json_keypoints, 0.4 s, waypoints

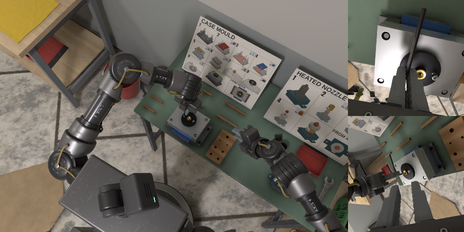R 484 -193 297, 30 64 -71, -30 -64 -71, 18. L 521 49 144, -13 2 -99, -11 -99 -1, 5. Base. Camera 82 -179 1347, 30 20 -93, 51 -86 -2
{"right": {"points": [448.1, -269.8, 382.1, 489.2, -180.5, 310.7, 478.0, -204.8, 284.0]}, "left": {"points": [537.1, 46.2, 262.6, 519.6, 36.5, 143.6, 522.2, 60.8, 143.7]}, "base": [0.0, 0.0, 0.000]}

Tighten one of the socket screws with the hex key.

{"right": {"points": [447.8, -269.6, 382.4, 488.9, -180.3, 311.0, 477.7, -204.6, 284.3]}, "left": {"points": [531.8, 35.4, 262.5, 511.5, 33.5, 143.6, 525.0, 54.0, 143.5]}}
